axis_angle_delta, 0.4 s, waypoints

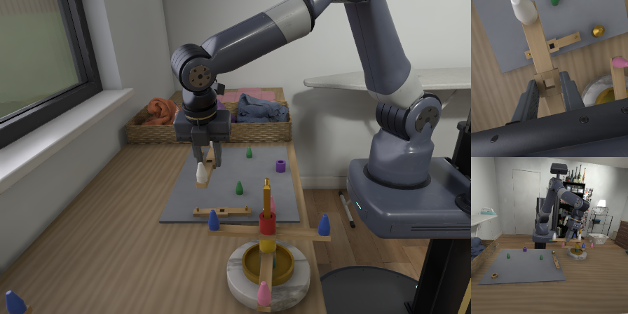R 537 133 201, 0 -26 -97, -100 4 -1, 31. Camera 422 775 524, 8 -89 -44, -100 -6 -5

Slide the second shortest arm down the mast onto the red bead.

position: -6.4 11.9 5.8; rotation: 0.10 0.15 -0.98 1.7; gripper: 2.0
